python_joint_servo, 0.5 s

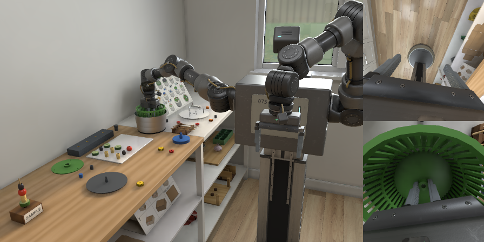R joints 61 129 -128 52 -45 49 29, -230 -810 72, 0 0 -100, 1 100 0, 23. L joints 154 -2 -138 105 -26 52 -162, 454 56 301, 0 0 -100, 0 -100 0, 110. Torso joints 726. Base. Camera 1396 199 743, -84 -42 -34, -43 90 -4
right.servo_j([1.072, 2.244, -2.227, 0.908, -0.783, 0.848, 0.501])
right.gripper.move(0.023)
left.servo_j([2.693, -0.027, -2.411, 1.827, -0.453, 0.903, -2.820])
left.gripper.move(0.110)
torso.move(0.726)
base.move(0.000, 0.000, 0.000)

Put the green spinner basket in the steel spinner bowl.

right.servo_j([1.128, 2.234, -2.264, 0.902, -0.771, 0.814, 0.505])
right.gripper.move(0.000)
